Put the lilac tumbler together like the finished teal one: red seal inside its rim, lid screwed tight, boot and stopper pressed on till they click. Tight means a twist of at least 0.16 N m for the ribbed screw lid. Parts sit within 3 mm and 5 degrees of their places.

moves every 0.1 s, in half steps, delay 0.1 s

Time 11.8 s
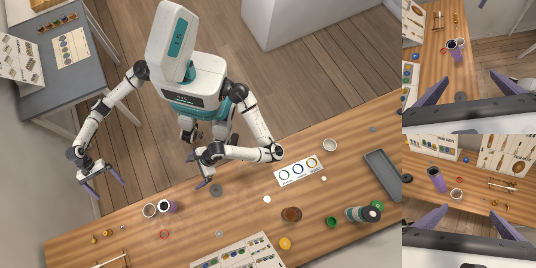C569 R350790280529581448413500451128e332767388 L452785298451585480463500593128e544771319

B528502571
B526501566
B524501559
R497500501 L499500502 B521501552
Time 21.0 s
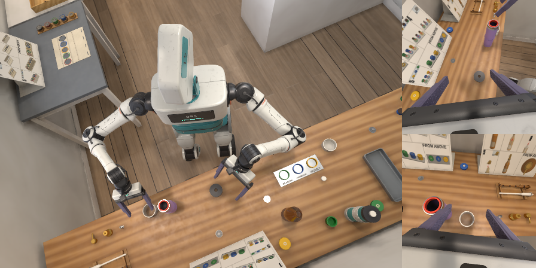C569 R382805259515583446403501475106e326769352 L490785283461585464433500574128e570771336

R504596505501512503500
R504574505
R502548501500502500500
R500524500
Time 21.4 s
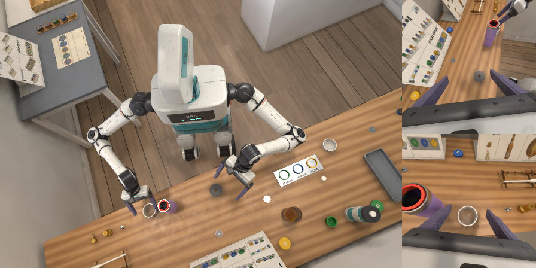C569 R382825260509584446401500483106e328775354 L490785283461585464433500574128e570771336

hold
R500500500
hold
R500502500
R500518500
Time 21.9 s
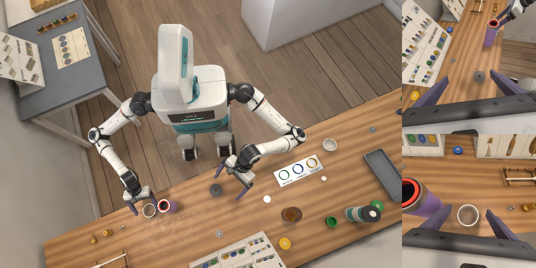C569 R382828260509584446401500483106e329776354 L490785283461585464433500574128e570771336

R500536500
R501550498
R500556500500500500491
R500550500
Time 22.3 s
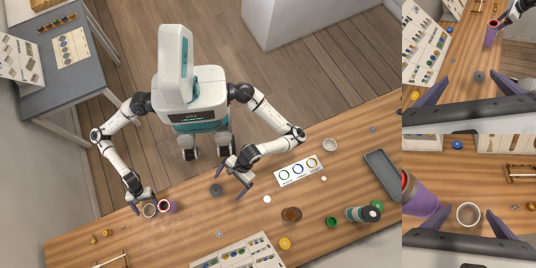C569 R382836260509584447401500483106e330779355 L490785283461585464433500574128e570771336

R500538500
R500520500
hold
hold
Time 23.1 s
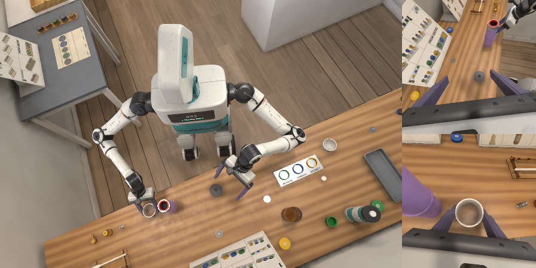C569 R382843259509584446401500483072e331782356 L490785283461585464433500574128e570771336

R500502500500500500490
R500502500500500500490
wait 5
R500478500
R500452500
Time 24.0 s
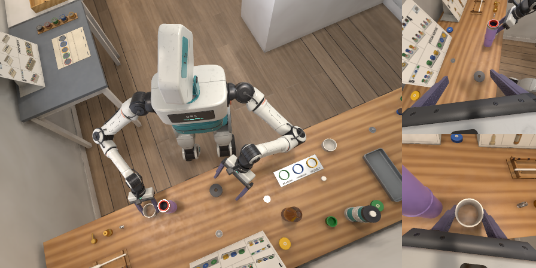C569 R382843260509584446401500483071e331782356 L490785283461585464433500574128e570771336

R497422498500496500500
R492404498500492500500
R489394496500490500500
R487392495500490500500
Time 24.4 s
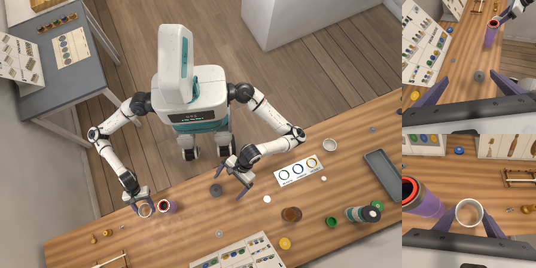C569 R381825259511584447402500479071e328776355 L490785283461585464433500574128e570771336

R499392497500490500500
R514394499500490500500
R539402505502490501500
R565416509502488501500
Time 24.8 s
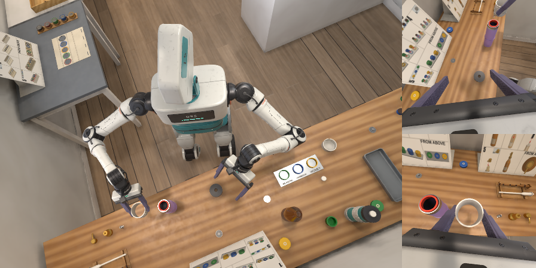C569 R384799259516584448404500471071e328768348 L490785283461585464433500574128e570771336

R583436513500488500500
R596456515501490498500
R599482518500490500500
R591506515500490500500
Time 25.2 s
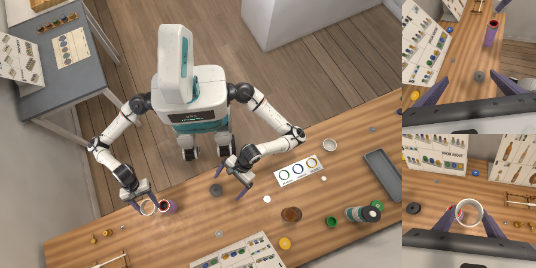C569 R404789262520584450407500463071e337770334 L490785283461585464433500574128e570771336

R558526512499492497500
R525534505
R504524500
R500508500
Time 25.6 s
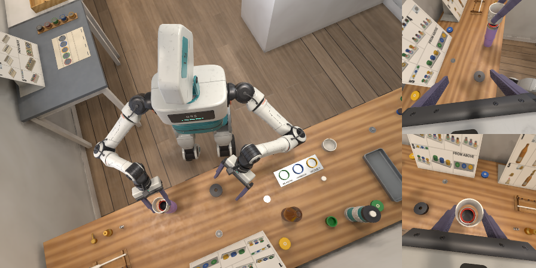C569 R412795263522584450408501460071e340774332 L490785283461585464433500574128e570771336

R500502500
hold
R500502500
R500514500499500502500
R499528502498500503500
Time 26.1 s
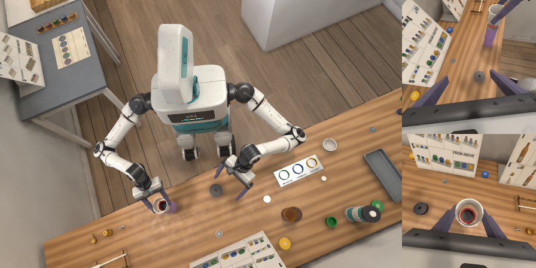C569 R412796263522584450408500460071e340774333 L490785283461585464433500574128e570771336

R497538501
R500540500498500499500
R500544500
R500548500
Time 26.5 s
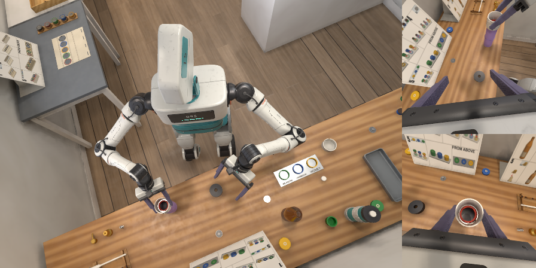C569 R411804264522583449408499460071e339777335 L490785283461585464433500574128e570771336

R500554500
R500558500
R500554500
R499546502
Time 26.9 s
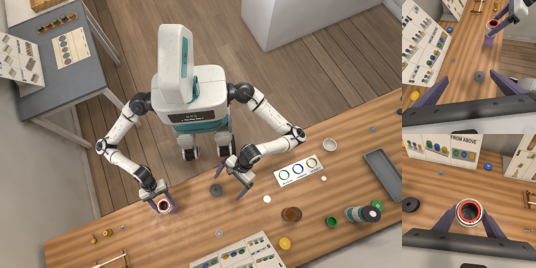C569 R412817264522583449408499460071e339781341 L490785283461585464433500574128e570771336

R497534501
R500524500
R500512500
hold
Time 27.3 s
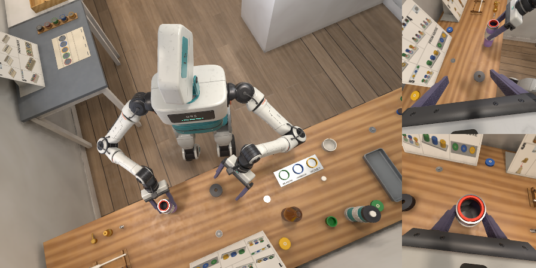C569 R411822264522583449408499460071e338783342 L490785283461585464433500574128e570771336

hold
hold
R500504500500500500525
hold
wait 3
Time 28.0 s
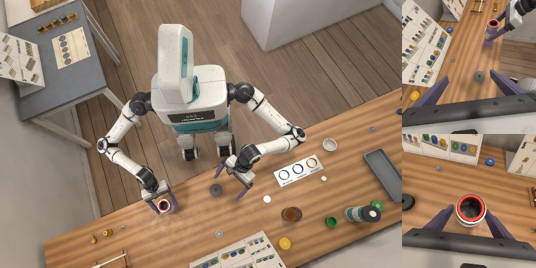C569 R411823264522583449408499460096e338783343 L490785283461585464433500574128e570772336

hold
R499488506 L508500491500496500500
R495470513 L521500473499488502500
R489446522 L539498454497480501500
R485426533 L555498435497472501500
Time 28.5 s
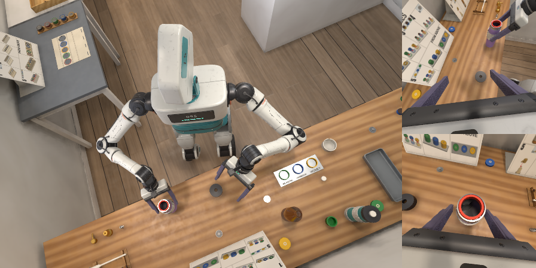C569 R411820265522583449408499460096e337782343 L492785281462584462430500571128e571771337

R488418539501496503500 L565498422496466502500
R494420541504490505500 L570498418496464502500
R513432536505482508508 L572498419496464502500
R540452531507474511500 L570498423495464501500
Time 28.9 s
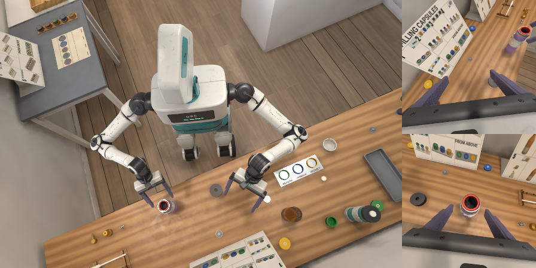C569 R409803273522584450410498457096e334774342 L505784265471583453415500553128e572770337

R562470525508468514500 L560500436495470501500
R571482522508466514500 L545500452497478501500
R572492520508468514500 L526498472497486501500
R573502518508468514500e559482440
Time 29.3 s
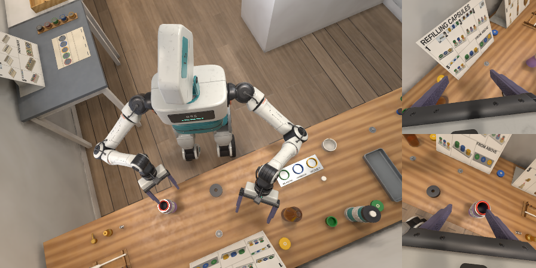C569 R420795279524588460422493438104e343773329 L518784251481582446406500533128e571769336

R571514514508466514500e551478449 L503500499
R567528512508466514500e554488457
R564538510508468514500
R560540508508468514500
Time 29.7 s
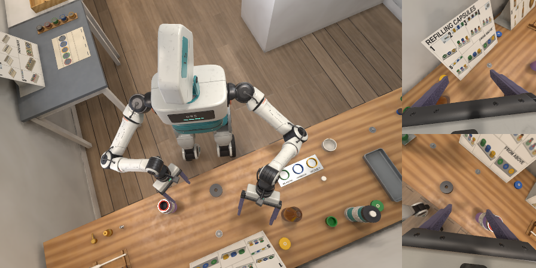C569 R437799282522594473443489418104e359770315 L519784249482581444405500530128e571769336

R559542510506468513500
R559544510507466511500
R558544509507466511500
R558544509506468513500
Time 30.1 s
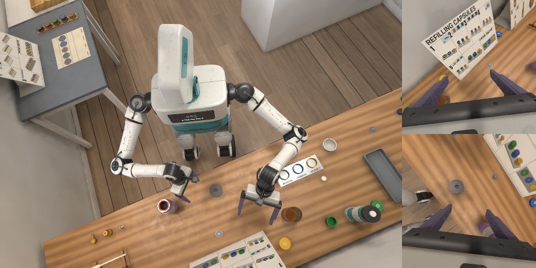C569 R449808284518597482464490407104e369770311 L519784249482581444405500530128e571769336

R558544509506468513500
R558544509506468513500
R556546508506468513500
R555546510506468513500
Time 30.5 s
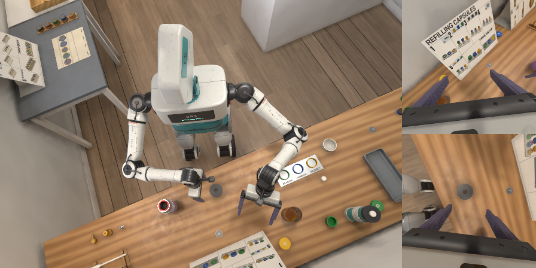C569 R461818285511599491489493401104e383771307 L519784249482581444405500530128e571769336

R550548509506468513500
R544548508507470511500
R530546504505476508500
R515544502502488504500
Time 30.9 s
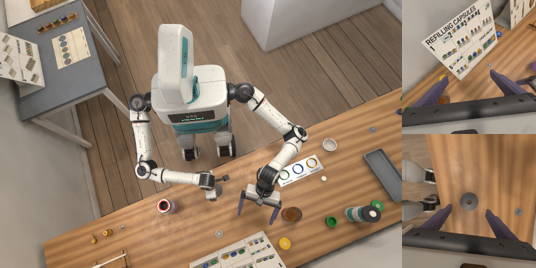C569 R472828287502600499513499401104e399771306 L519784249482581444405500530128e571769336

R504532500
R500514500
R500502500498500499500
hold
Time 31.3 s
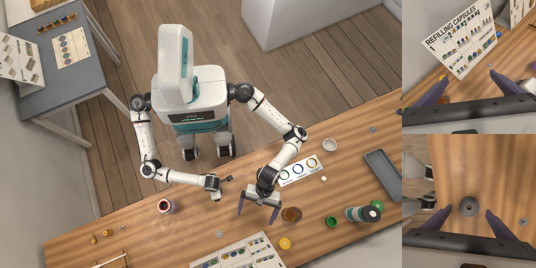C569 R474835287500600500519501402104e402773307 L519784249482581444405500530128e571769336

hold
R498512499
R498526499
R498538499
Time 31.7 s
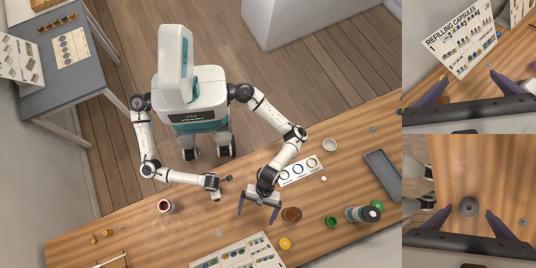C569 R474836287500600500519500402104e402773307 L519784249482581444405500530128e571769336

R500540500500500500492
R500536500
R500526500
R500514500
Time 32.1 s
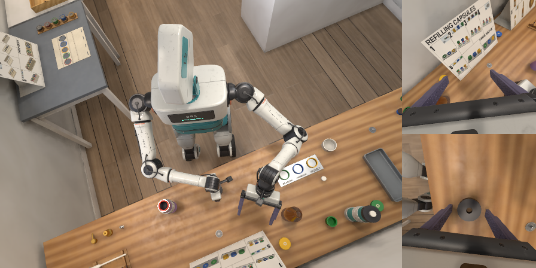C569 R474844287500600500519500402096e402776309 L519784249482581444405500530128e571769336

hold
hold
R500500500500500500460
R500500500500500500460
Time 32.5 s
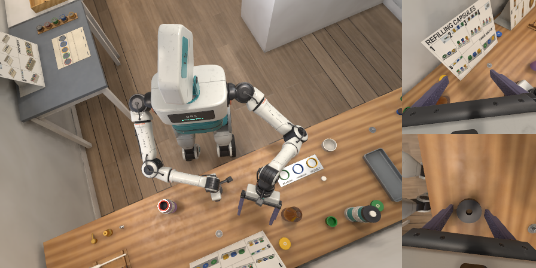C569 R474846287500600500519500402096e402777309 L519784249482581444405500530128e571769336

R500500500500500500460
R500500500500500500490
R500500500500500500490
R500500500500500500490
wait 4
R500478500e500498500
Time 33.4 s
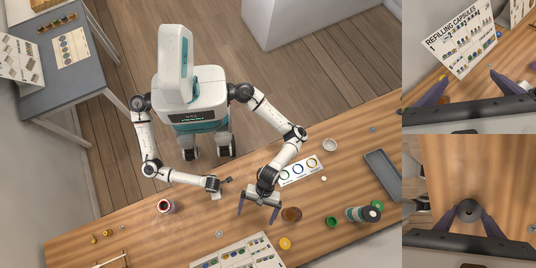C569 R474846287500600500519500402070e402777309 L519784249482581444405500530128e571769336

R497454498500498500500
R481434489500490500500 L500500500
R461422479500480500500 L496502500500502500476
R446418470502474501500 L478510501499506502500
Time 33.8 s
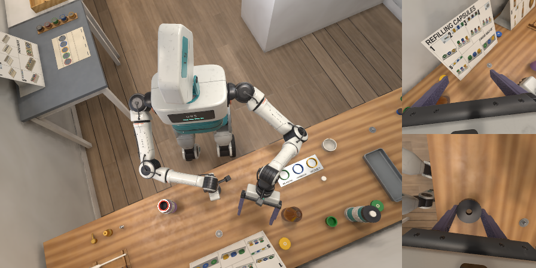C569 R471835286500600499524499403070e400774308 L519784249482581444405500530128e571769336

R440418464502474501500 L456520504495510504500
R441418462502474501500 L430530507492516505500
R443416463500472500500e457438486 L409540511491522507500
R442418465499472502500e453422488 L397544513490526508500
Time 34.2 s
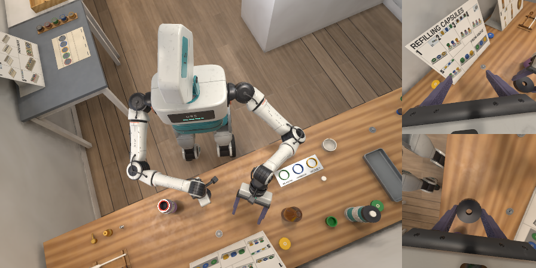C569 R459817278500600500543500410070e390764304 L507789251474578443408499540104e570772336

R436422466501474503500e455424494 L397544513489526510500
R426434465502474501500e447442503 L396544514489524510500
R417444464500474500500e438448510 L396544517489524510500
R409456464500474500500e435458515 L395544519489526510500
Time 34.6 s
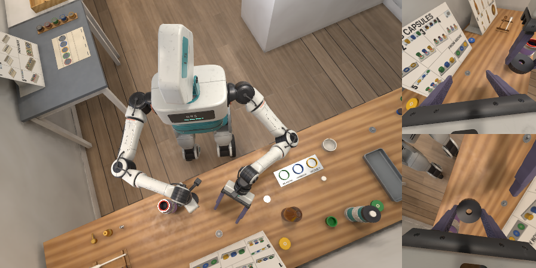C569 R443801271500600500561500421070e379749303 L485799254459572444417496556104e564781337

R406464467502474501500 L399546521489526510500
R401474466502474501500 L399546521490524508500
R400480465499474502500 L398546523490524508500
R401492466499476502500 L398544525489526510500
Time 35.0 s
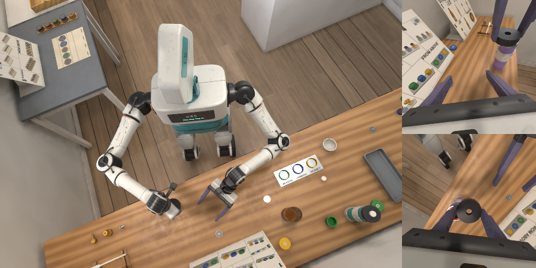C569 R422794264500600500575500434070e365743307 L462809259444565448430496571104e557790337

R413502471499478502500 L400544526489524510500
R441516481500484500500 L402544527490524508500
R471526490500492500500 L401542529490524508500
R490520497 L405542529492524509500
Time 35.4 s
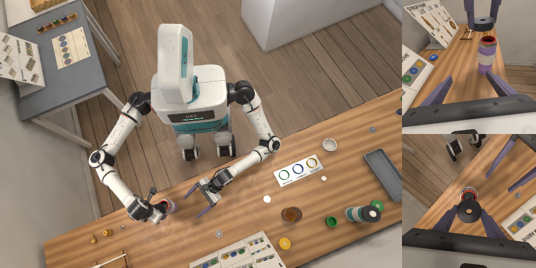C569 R406795258500600500584500445070e356743312 L440819265431557456445498583104e547797338

R498506499499498502500 L414538527492522509500
R500500500 L434530521493516508500
L456522515495510504500
L479510508
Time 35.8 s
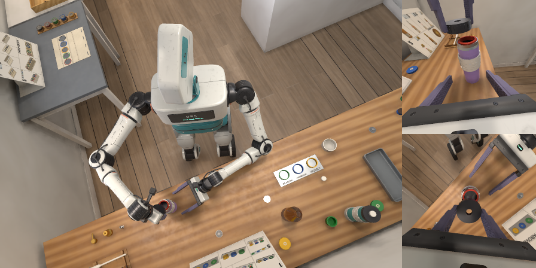C569 R406797258500600500585500447070e355744312 L423826270422551463457499590104e538802337

L493502503500502500500
hold
L501500498
L499500497
